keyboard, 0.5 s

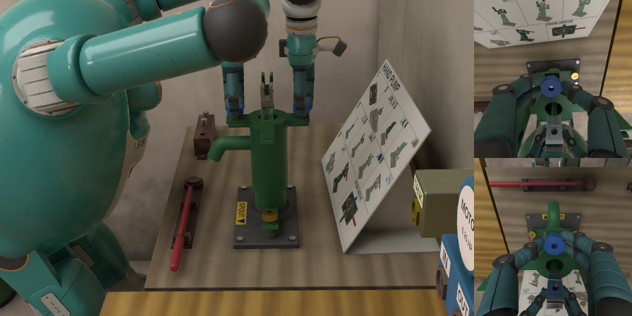R -26 505 1263, 0 100 1, 0 -1 100, 23, tips 0 -20 145, 12 19 146, -12 21 147. L 105 505 1257, 1 100 1, -17 1 -99, 23, tips 0 20 144, 12 -20 146, -12 -22 146. Base. Camera 757, -2 44 90, 100 4 0

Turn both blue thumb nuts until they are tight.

R> a1 r1 w1 e40 x14 thumb 0 -11 4 index 0 6 2 middle 0 10 3 L> e40 x14 thumb 0 9 4 index 0 -6 2 middle 0 -8 3
